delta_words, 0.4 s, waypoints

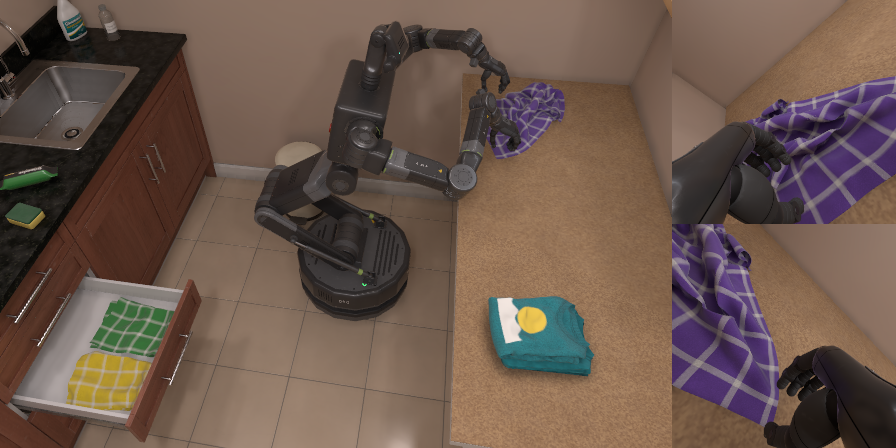R 567 1258 1450, 2 100 0, 100 -2 3, 39, tips 15 20 125, 21 74 125, 4 74 125, -13 74 122, -28 77 109. L 576 1202 1708, 8 100 -1, -98 8 19, 40, tips 15 -20 124, 21 -74 126, 4 -74 125, -13 -74 122, -28 -77 110. Base. Camera 2130, -2 76 65, 100 3 0

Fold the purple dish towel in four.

R right 3 down 4 away 6 tipaway 0 close 1t500500500i500500500m500500500r500499500l500500500 L right 2 away 9 tipaway 0 open 1t500499500i500500500m500500500r500501500l500500500 B500500500
